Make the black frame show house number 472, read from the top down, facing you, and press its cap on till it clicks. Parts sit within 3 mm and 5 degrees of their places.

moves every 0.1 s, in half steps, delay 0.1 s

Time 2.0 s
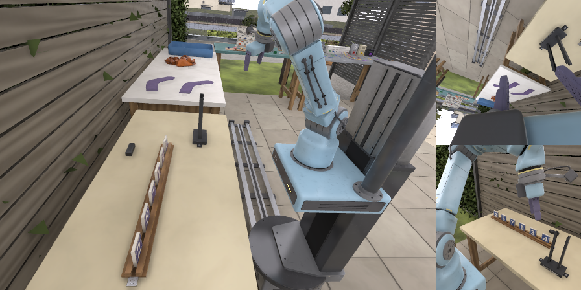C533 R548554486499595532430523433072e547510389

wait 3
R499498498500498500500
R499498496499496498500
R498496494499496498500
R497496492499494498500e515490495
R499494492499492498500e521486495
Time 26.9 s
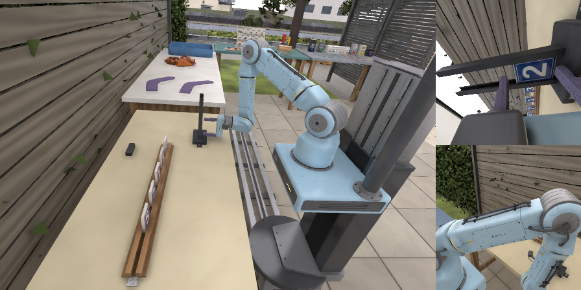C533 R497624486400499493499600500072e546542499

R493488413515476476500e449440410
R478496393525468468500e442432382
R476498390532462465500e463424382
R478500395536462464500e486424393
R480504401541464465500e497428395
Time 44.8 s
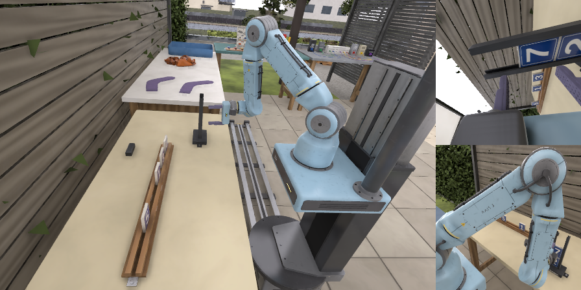C533 R502607475405521475519598509072e546516474

R496496404535444448500
R486502418541446452500
R478504425548446456500
R468508433554446460500
R458514440558448467500
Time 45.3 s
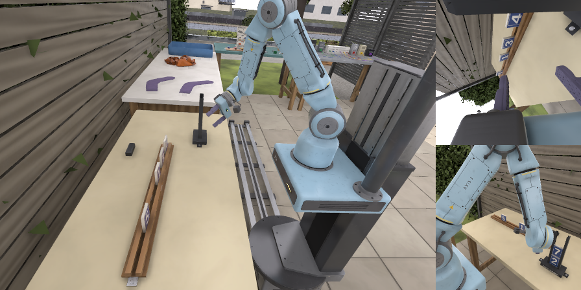C533 R499607455441566454539574555072e549501442

R445518451562450476500
R434520462564450484500
R423528474564452490500
R410534485564456497500
R403540494552464503500
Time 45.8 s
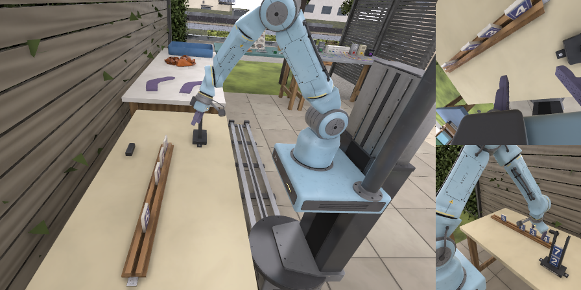C533 R479613445471595488506515599072e541506419

R403546502531478504500e436568457
R422546508514490504500
R448540508
R472528505
R491514503500502500500
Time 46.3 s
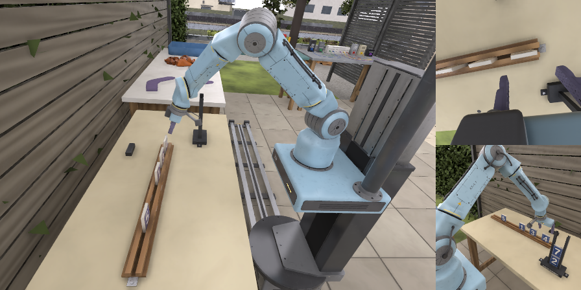C533 R461623446469595499495500600072e528520414

hold
hold
hold
R494516502500500500494
R488534502500498500500
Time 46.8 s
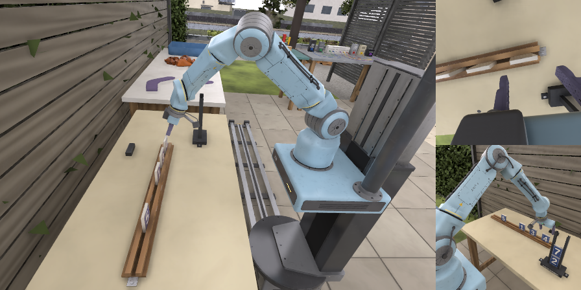C533 R461625446469595499495499600072e527521414

R484544501
R484540503
R487534505
R489524504
R496512501
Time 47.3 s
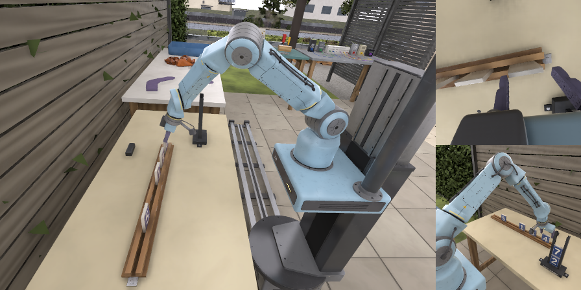C533 R457634447469595499494499600066e521529417

R498506501
R500500500
R500500500500500500481
hold
hold
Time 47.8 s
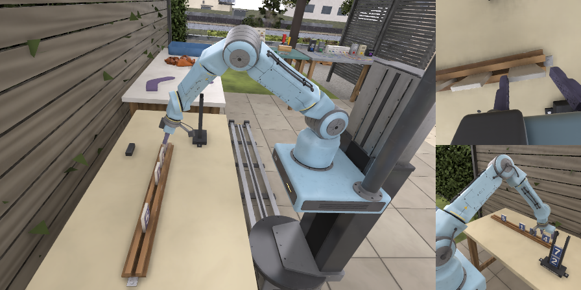C533 R457635447469595499494499600056e521529417

hold
hold
hold
R500486500
R500462500
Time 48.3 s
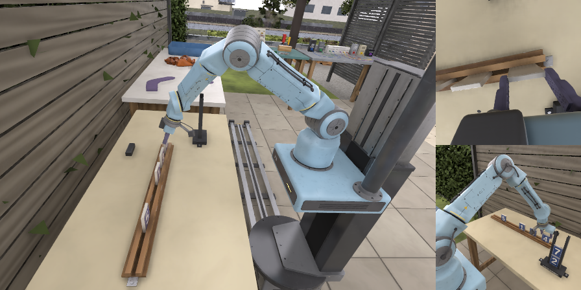C533 R456634447469595499495499600055e522528417

R502448499
R502448499
R500466500e512486487
R498484501
hold
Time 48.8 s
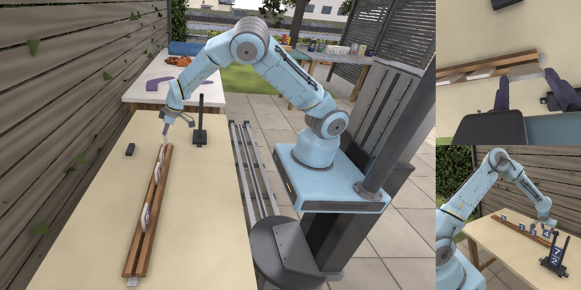C533 R456624447469595499495499600055e525524414

R500500500
hold
R507488502
R516468503
R527444510
R536426519
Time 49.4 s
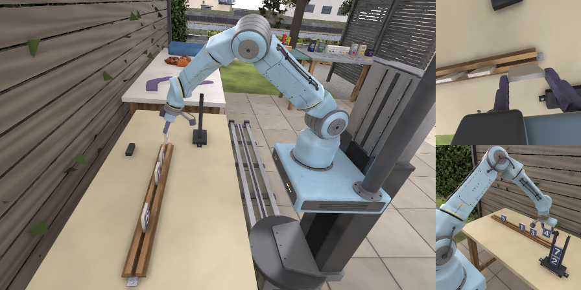C533 R460618448469595499495499600055e529518414

R545416531
R549416538
R549416542e553450513
R551416548
R551422550
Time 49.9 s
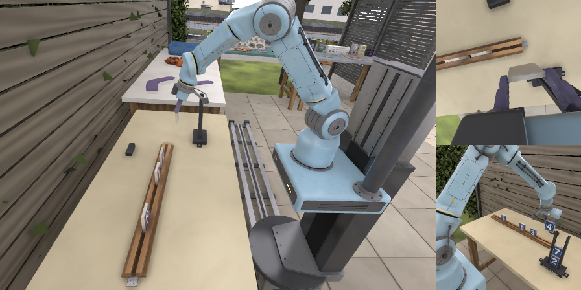C533 R471597457469595499495500600055e545503418

R550426552
R552428558
R555432559
R554448558
R549470555
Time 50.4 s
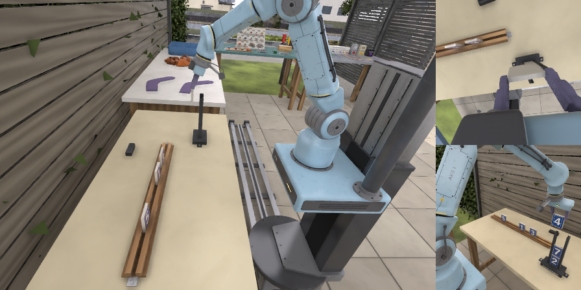C533 R487576474469595498495500600055e559494426

R536496543
R519518523
R507522508e485506501
R501512502e488504496
Re497502499
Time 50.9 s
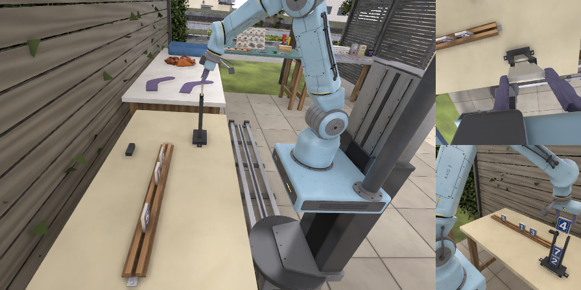C533 R492578480469595498495500600055e559493429

hold
R500500500
R499502503
R498506507
R496514508
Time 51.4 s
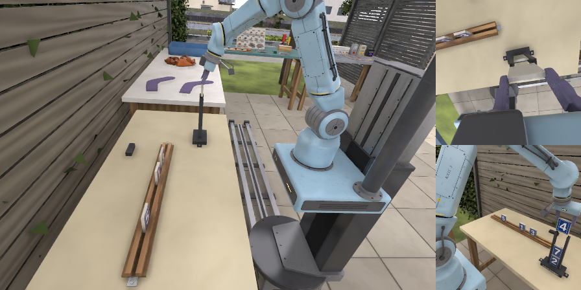C533 R492579480469595498494500600055e558494429

R499522504
R500534500
R498546501
R498550501
R500548500
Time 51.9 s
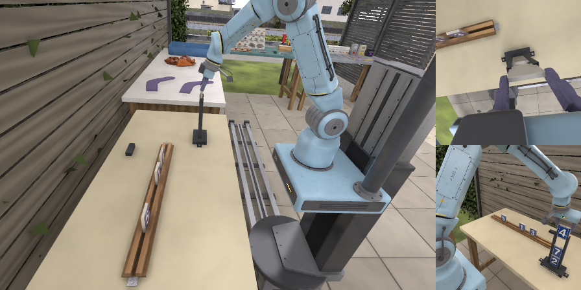C533 R492590481469595498495500600055e553497431

R500534500500500500510
hold
hold
R500498500
hold
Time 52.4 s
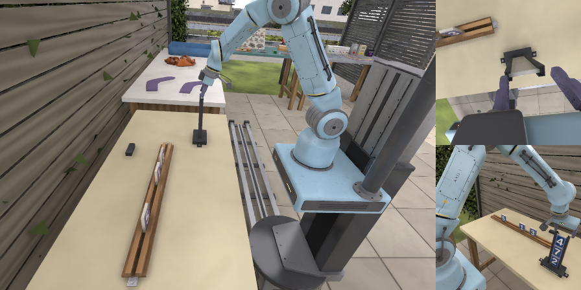C533 R491594481469595498494500600065e551498432

hold
hold
R481496488500502500493
R459494474501506502500
R437506458499514504500
R424518452498524507500e456532452
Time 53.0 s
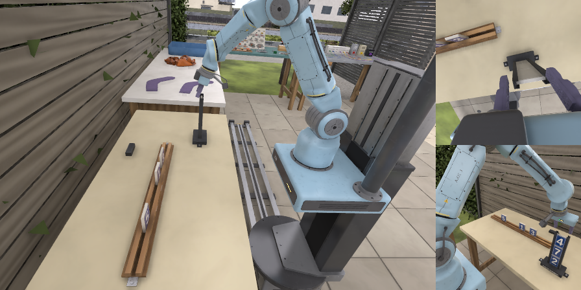C533 R482594475467594500502500600058e548500428

R414528447501532510500
R411534446502536512500
R415538449502540512500
R417542450503542514500
R417546450505544513500
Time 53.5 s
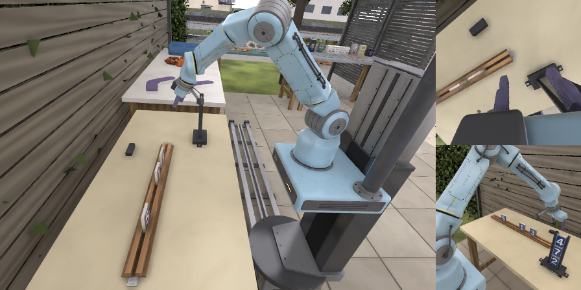C533 R458604461459590517538500592058e534514410

R421548455506546513500e445602403
R421552455506544511500e449620401
R424552457506542511500
R427554460508540510500
R427558460509536507500
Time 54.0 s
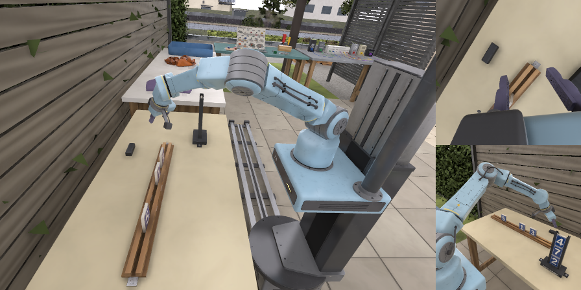C533 R439616451461584537569500573058e521547387

R427562462506532506500
R429564467506526506500
R433568470503516503500
R439566477
R454554490
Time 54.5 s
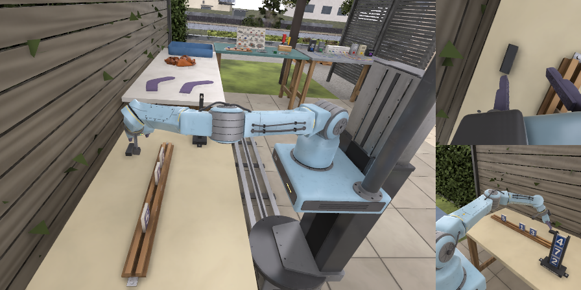C533 R419635441466581548581499558058e512579390

R470538500
R484518503
hold
hold
R500500500
